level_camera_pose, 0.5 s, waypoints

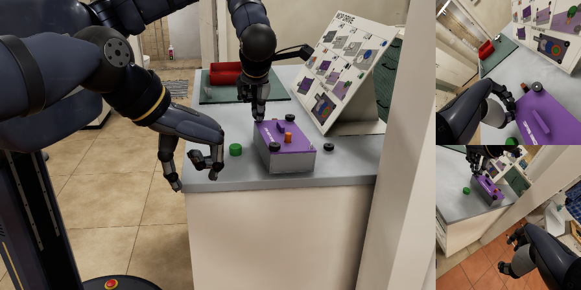R -46 280 449, 0 100 0, 90 0 43, 27, tips 15 17 124, 15 75 125, 6 43 74, -10 41 66, -21 39 59. L 88 329 812, 0 100 0, -1 0 -100, 15, tips 15 -31 124, 24 -61 126, 6 -62 125, -10 -43 56, -22 -42 50. Base. Camera 1286, -2 45 89, 100 4 0
R489570362500600500590500543027t500500500i500500500m500500500r500500500l500500500 L522582453500600500499500400015t500500500i500500500m500500500r500500500l500500500 B500500500

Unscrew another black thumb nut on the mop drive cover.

R488570362500600500590500543027l500499499 L522583453500600500498500400014t500502500m500499500
